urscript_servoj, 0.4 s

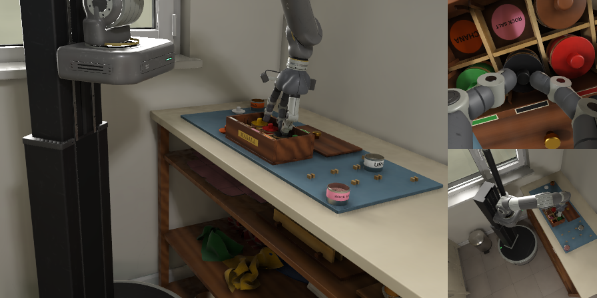R joints 0 57 46 107 -67 58 -59, 450 292 84, -12 -6 -99, -46 89 0, 14, tips 0 -19 175, 30 94 176, 0 19 177, -30 94 177. Torso joints 887. Base. Camera 737 -1137 516, -30 90 -33, 94 33 4
servoj([0.0013, 0.9898, 0.8114, 1.8600, -1.1661, 1.0187, -1.0248])
rq_move(231)
set_thumb([0.000, -0.019, 0.175])
set_index([0.030, 0.094, 0.176])
set_middle([0.000, 0.019, 0.177])
set_ring([-0.030, 0.094, 0.177])
set_torso([0.887])
set_base([0.000, 0.000, 0.0000])

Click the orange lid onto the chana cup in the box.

servoj([0.0149, 0.9379, 0.8386, 1.8914, -1.1359, 1.0263, -0.9933])
rq_move(212)
set_thumb([0.000, -0.026, 0.175])
set_index([0.030, 0.115, 0.165])
set_middle([0.000, 0.024, 0.177])
set_ring([-0.030, 0.115, 0.165])
